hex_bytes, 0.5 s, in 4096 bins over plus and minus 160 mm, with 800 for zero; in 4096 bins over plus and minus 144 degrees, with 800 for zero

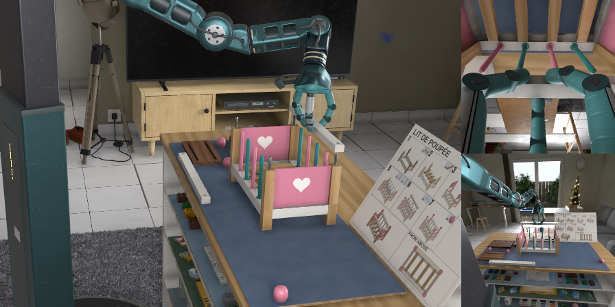R 236 571 1698, 6 100 2, 25 -3 97, 27, tips 0 -21 150, 17 10 150, -22 13 152. Base. Camera 795, 1 36 93, 100 -4 0

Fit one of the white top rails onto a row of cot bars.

7FC7F8873807800800E9A800800800800800800800800800800800800
